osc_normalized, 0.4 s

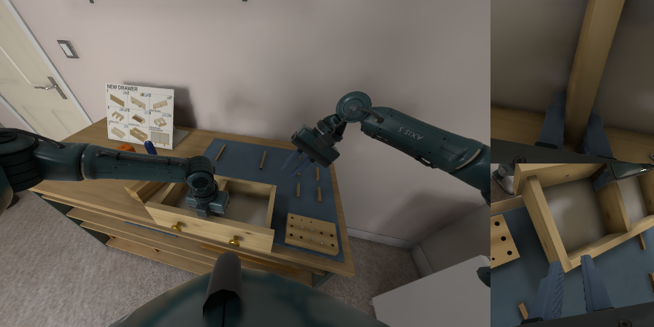R 438 -160 219, -3 53 -84, 41 78 48, 20. L 403 68 64, 3 -3 -100, -33 -94 2, 14. Base. Head -5 42. Camera 113 -7 550, 74 -7 -67, -9 -100 0

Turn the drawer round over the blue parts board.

[-0.092, -0.080, -0.117, -0.175, 0.087, -0.401, 0.64, 0.000, 0.000, -0.060, 0.000, -0.005, -0.005, 0.99, 0.000, 0.000, 0.000, 0.000, 0.000]
